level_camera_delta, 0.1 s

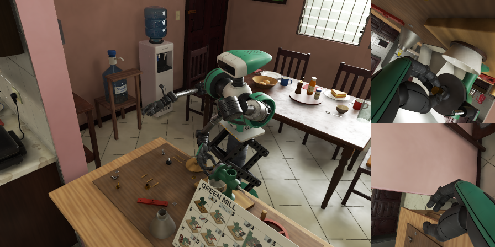R -225 844 1505, -38 5 -92, -79 50 35, 26, tips 15 26 125, 23 67 125, 6 68 125, -10 40 66, -22 39 59. L 174 885 1039, 59 -6 -81, 68 -49 54, 9, tips 15 -35 124, 23 -60 125, 6 -59 125, -10 -43 56, -22 -42 51. Base. Camera 1026, 2 52 85, 100 -4 0

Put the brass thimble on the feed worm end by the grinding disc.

R501500500t500500500m500500500r500500500l500500500 L503500497500500500491t502486496i498509497m500506497r500501500l500500500 B500500500
